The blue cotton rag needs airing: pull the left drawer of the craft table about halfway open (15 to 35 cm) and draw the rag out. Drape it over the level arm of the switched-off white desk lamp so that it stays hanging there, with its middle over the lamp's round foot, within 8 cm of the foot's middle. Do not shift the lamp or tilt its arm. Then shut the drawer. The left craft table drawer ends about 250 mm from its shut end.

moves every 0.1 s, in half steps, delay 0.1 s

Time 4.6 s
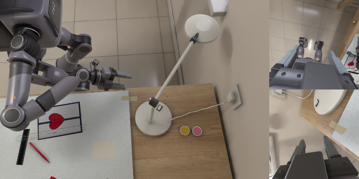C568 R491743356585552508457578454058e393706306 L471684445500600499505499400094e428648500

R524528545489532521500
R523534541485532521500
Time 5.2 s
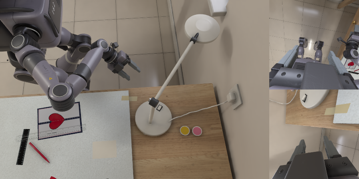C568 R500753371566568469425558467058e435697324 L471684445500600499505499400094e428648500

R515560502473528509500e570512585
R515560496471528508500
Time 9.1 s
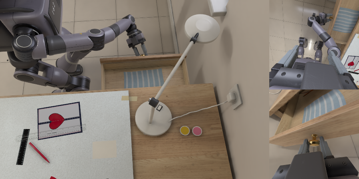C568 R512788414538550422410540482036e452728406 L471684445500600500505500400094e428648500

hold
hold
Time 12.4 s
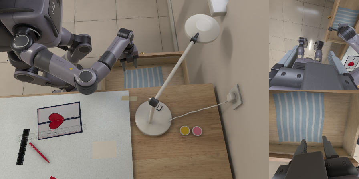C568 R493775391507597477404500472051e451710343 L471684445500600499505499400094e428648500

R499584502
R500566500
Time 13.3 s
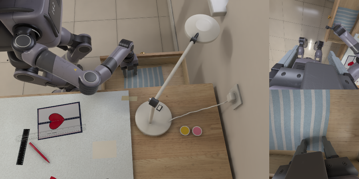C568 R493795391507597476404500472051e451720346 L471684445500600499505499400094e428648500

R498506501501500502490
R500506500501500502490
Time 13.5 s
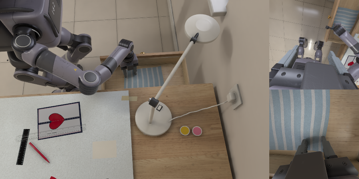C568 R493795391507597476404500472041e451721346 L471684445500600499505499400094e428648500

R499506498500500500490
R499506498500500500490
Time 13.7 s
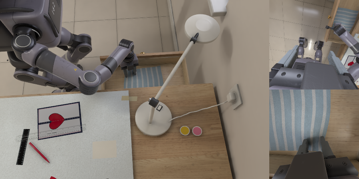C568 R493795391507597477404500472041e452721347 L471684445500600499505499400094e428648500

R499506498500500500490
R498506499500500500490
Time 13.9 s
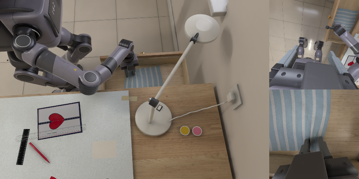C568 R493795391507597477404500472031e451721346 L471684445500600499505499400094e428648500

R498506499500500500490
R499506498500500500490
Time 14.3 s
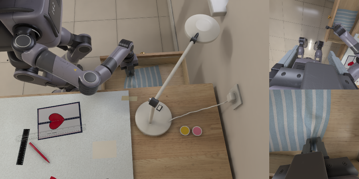C568 R493795391507597477404501472021e451721346 L471684445500600499505499400094e428648500

R499506498501500502492
R499506498501500502494
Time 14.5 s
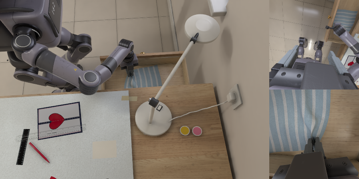C568 R493795392507597476404500472009e452721347 L471684445500600499505499400094e428648500

hold
hold
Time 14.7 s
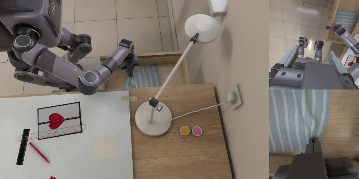C568 R493795391507597477404500472006e451721346 L471684445500600499505499400094e428648500

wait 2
R498506499500500500490
hold
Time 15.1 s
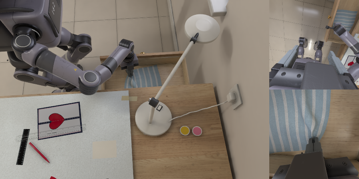C568 R493795391507597477404500472006e452721347 L471684445500600499505499400094e428648500

hold
hold
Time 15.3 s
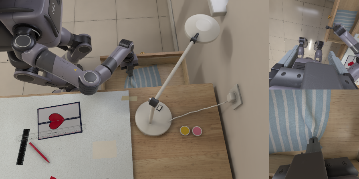C568 R493795391507597477404500472003e451720346 L471684445500600499505499400094e428648500

R499474498
R499440498500500500500
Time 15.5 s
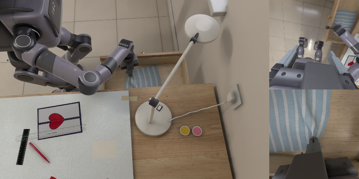C568 R493794391507597477404500472003e451720346 L471684445500600499505499400094e428648500

R502406499501498496500
R502390499500496492500
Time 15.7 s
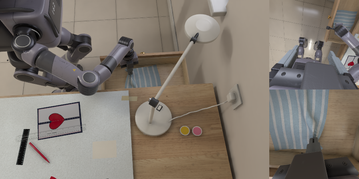C568 R493789391507597477404500472003e451718345 L471684445500600499505499400094e428648500

R503386495499492488500
R504386491498490484500
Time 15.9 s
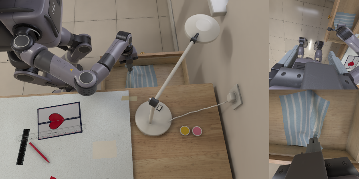C568 R493774391512597477405504470003e451713343 L471684445500600499505499400094e428648500

R505386486497490482500
R506388482497490480500
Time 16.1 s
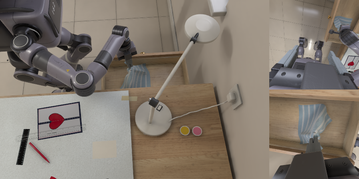C568 R494762390519596477407510466003e449707340 L471684445500600499505499400094e428648500

R507388478497490480500
R506390474497492480500
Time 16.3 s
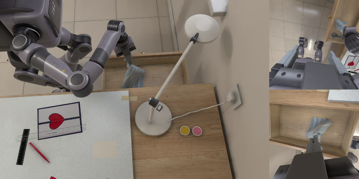C568 R494750388527594477409517462003e447702337 L471684445500600499505499400094e428648500

R506390469498492478500
R507390465496490478500
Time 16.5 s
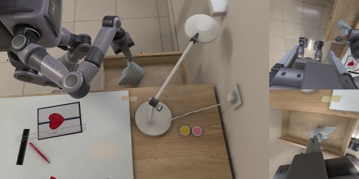C568 R494738385534591477412523460003e445697334 L471684445500600499505499400094e428648500

R508392459496492478500
R506396453497492480500
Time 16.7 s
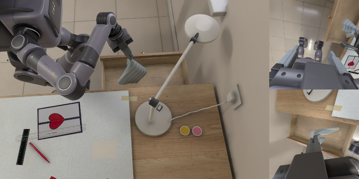C568 R495726381542588478415530456003e441694330 L471684445500600499505499400094e428648500

R505402441495494481500
R504410429493494481500
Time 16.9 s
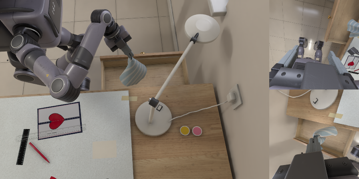C568 R495716376549584478419535453003e437691327 L471684445500600499505499400094e428648500

R503420417493496481500
R503432408493496483500e442498459
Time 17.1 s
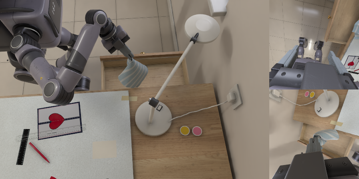C568 R496706368555580477422539451003e432689323 L471684445500600499505499400094e428648500

R501442401492498486500e437504459
R501454394490500486500
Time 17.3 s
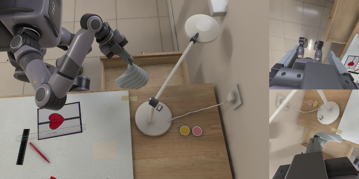C568 R496699358560576476425543449003e426689319 L471684445500600499505499400094e428648500

R502464390490500486500
R502470388493500487500
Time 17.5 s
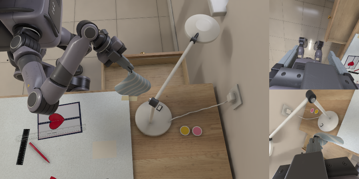C568 R496695346564573474428545447003e420690315 L471684445500600499505499400094e428648500

R504474387493500487500
R505478387493500487500
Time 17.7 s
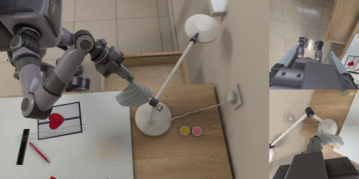C568 R496693337566570473429546447003e414693312 L471684445500600499505499400094e428648500

R512482387493500487500
R518484388492500486500
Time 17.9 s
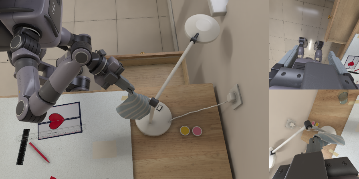C568 R497690322570565471432548445003e409695309 L471684445500600499505499400094e428648500

R532484392492498484500
R548482399492498484500
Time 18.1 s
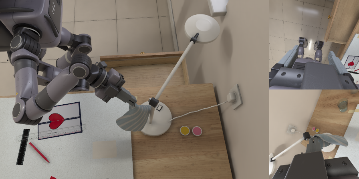C568 R498689313572562469434549444003e405697308 L471684445500600499505499400094e428648500

R574478429493496483500
R597474466493494483500e552478517
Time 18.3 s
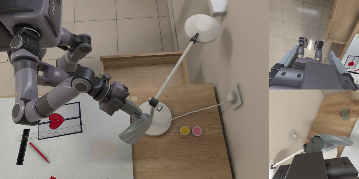C568 R505686300577556468438552442003e404698308 L471684445500600499505499400094e428648500

R607470505493494483500e562472525
R602466535494492485500
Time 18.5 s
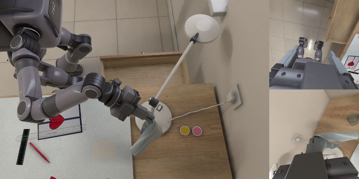C568 R513684297579552469441554440003e409696309 L471684445500600499505499400094e428648500

R595464562495492487500
R584462577496492491500
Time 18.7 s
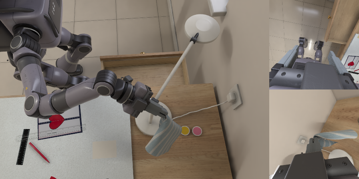C568 R526680301584546470447556436003e416693313 L471684445500600499505499400094e428648500

R565464574496492493500
R547472562498494494500
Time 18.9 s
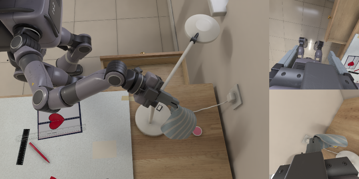C568 R534676309586543472450556434003e424690317 L471684445500600499505499400094e428648500

R526484535499496496500
R510494514499498498500
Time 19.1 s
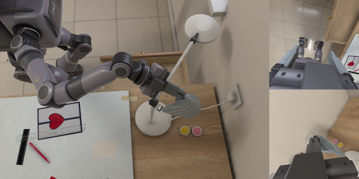C568 R538673315587541473452556433003e428688320 L471684445500600499505499400094e428648500

hold
hold
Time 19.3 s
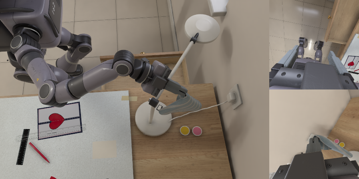C568 R539673316587541473453556432003e429688321 L471684445500600499505499400094e428648500

hold
hold
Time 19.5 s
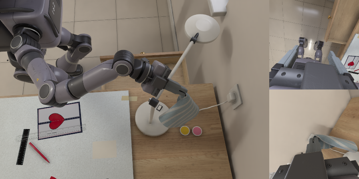C568 R539673316587541473453557432003e429688321 L471684445500600499505499400094e428648500

hold
hold
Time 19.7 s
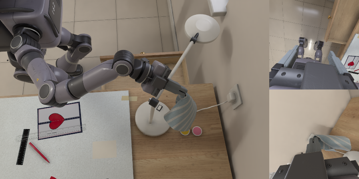C568 R539673316587541473453557432003e429688321 L471684445500600499505499400094e428648500

hold
hold
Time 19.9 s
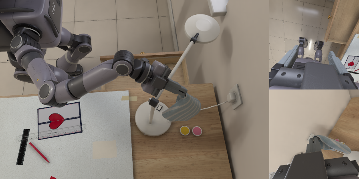C568 R539673316587541473453557433003e429688321 L471684445500600499505499400094e428648500

hold
hold
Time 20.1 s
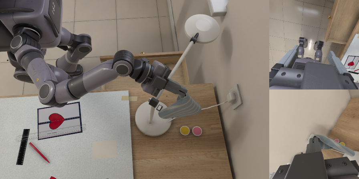C568 R539673316587541473453557433003e429688321 L471684445500600499505499400094e428648500

hold
hold
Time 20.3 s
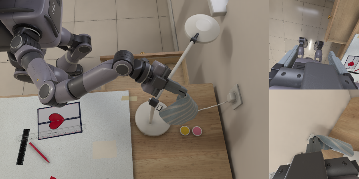C568 R539673316587541473453557433003e429688321 L471684445500600499505499400094e428648500

hold
hold
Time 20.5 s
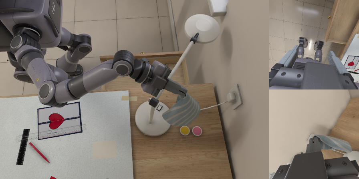C568 R539673316587541473453557433003e429688321 L471684445500600499505499400094e428648500

hold
hold
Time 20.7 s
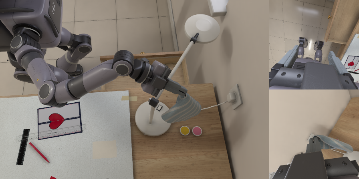C568 R539673316587541473453557433003e429688321 L471684445500600499505499400094e428648500

hold
hold
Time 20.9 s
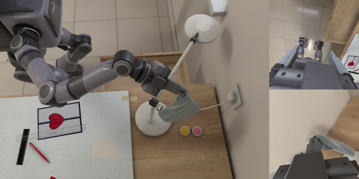C568 R539673316587541473453557433003e429688321 L471684445500600499505499400094e428648500

hold
hold
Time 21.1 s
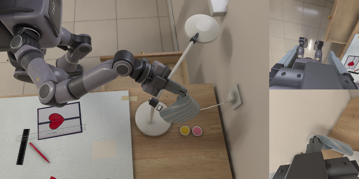C568 R539673316587541473453557433003e429688321 L471684445500600499505499400094e428648500

hold
hold
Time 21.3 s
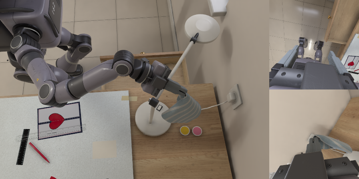C568 R539673316587541473453557433003e429688321 L471684445500600499505499400094e428648500

hold
hold
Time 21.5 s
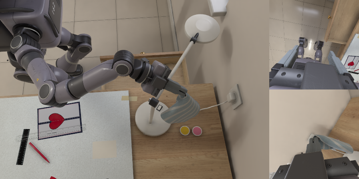C568 R539673316587541473453557433003e429688321 L471684445500600499505499400094e428648500

hold
hold
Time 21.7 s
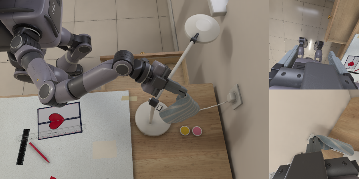C568 R539673316587541473453557433003e429688321 L471684445500600499505499400094e428648500

hold
hold
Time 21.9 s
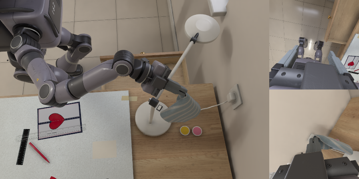C568 R539673316587541473453557433003e429688321 L471684445500600499505499400094e428648500

hold
hold
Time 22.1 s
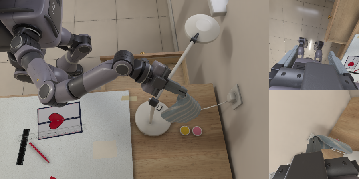C568 R539673316587541473453557433003e429688321 L471684445500600499505499400094e428648500

hold
hold
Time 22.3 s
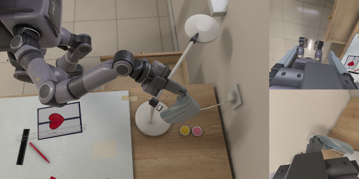C568 R539673316587541473453557433003e429688321 L471684445500600499505499400094e428648500

hold
hold
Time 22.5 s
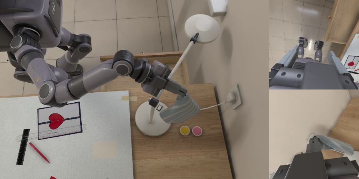C568 R539673316587541473453557433003e429688321 L471684445500600499505499400094e428648500

hold
R477500514501498504500
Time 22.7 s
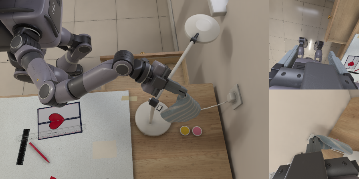C568 R539673316587541473453557433003e429688321 L471684445500600499505499400094e428648500

R454498529502498508500
R440496539501498510500
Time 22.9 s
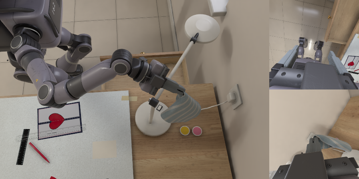C568 R535673317587543474452556432003e428688321 L471684445500600499505499400094e428648500

R438500541501496512500
R438506541502496514500
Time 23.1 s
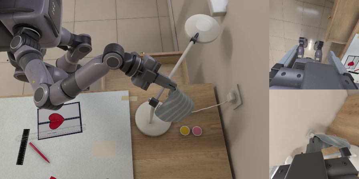C568 R529673322585546475451554432003e426688319 L471684445500600499505499400094e428648500

R438512541504496514500
R442522538504498515500
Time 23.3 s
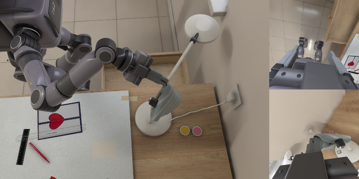C568 R522673326583550476449553432003e423688317 L471684445500600499505499400094e428648500

R443534536504498515500
R450548532504496515500
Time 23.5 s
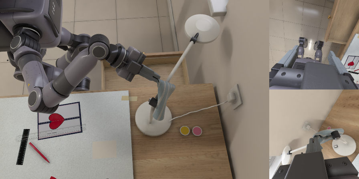C568 R516676330581555478447551432003e421689316 L471684445500600499505499400094e428648500

R460560527504496515500
R470568520504498515500
